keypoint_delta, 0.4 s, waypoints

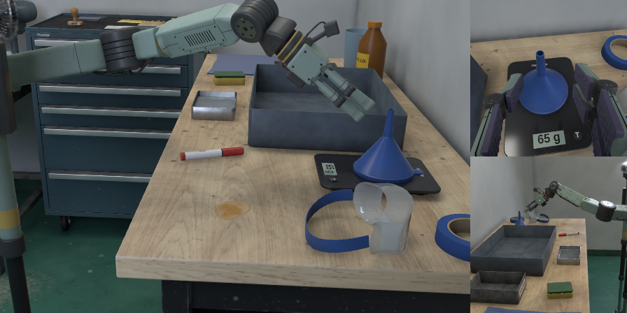R 236 281 1002, 80 58 -14, -18 0 -98, 60. Camera 439, 1 37 93, 100 -3 0

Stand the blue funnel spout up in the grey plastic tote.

R564536499495502483504501522
